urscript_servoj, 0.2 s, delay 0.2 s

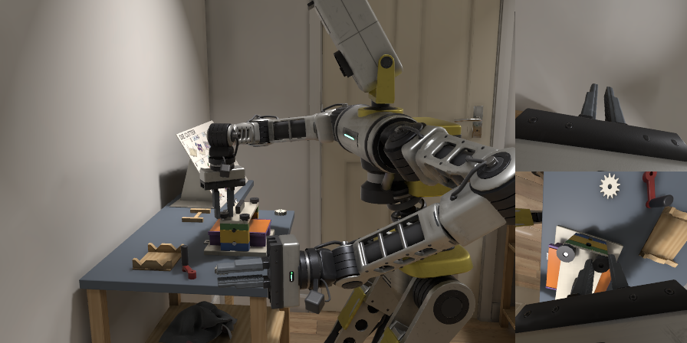R joints 79 44 -78 112 -96 97 -38, 405 -158 116, 0 0 -100, 96 27 0, 25. L joints 54 96 -97 131 -58 -54 43, 429 369 169, 100 0 0, 0 0 100, 13. Torso joints 378. Base. Camera 457 1155 511, -11 -97 -21, -99 11 -2
servoj([1.3784, 0.7639, -1.3631, 1.9557, -1.6763, 1.6906, -0.6711]) # right
rq_move(197) # right
servoj([0.9365, 1.6705, -1.6902, 2.2939, -1.0163, -0.9341, 0.7521]) # left
rq_move(225) # left
set_torso([0.378])
set_base([0.000, 0.000, 0.0000])

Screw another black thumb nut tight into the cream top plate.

servoj([1.3409, 0.7525, -1.3237, 1.9455, -1.6965, 1.7176, 0.3054]) # right
rq_move(255) # right
servoj([0.9373, 1.6697, -1.6894, 2.2934, -1.0145, -0.9330, 0.7512]) # left
set_base([0.000, 0.000, -0.0001])
